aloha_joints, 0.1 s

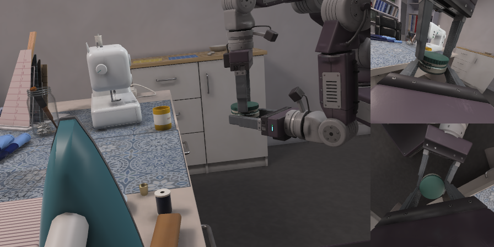R joints -25 45 52 0 83 -136, 497 12 109, 0 -1 -100, 33 94 -1, 72. L joints 5 55 127 124 91 -2, 500 7 74, 63 -78 0, -78 -63 0, 72. Torso joints 473. Camera 710 959 333, -5 -96 -26, -99 8 -10
[0.083, 0.957, 2.224, 2.165, 1.594, -0.034, 0.65, -0.430, 0.789, 0.903, -0.003, 1.454, -2.372, 0.66, 0.473]

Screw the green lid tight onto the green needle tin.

[0.082, 0.958, 2.224, 2.164, 1.594, -0.035, 0.57, -0.429, 0.774, 0.930, 0.002, 1.432, -2.235, 0.57, 0.473]
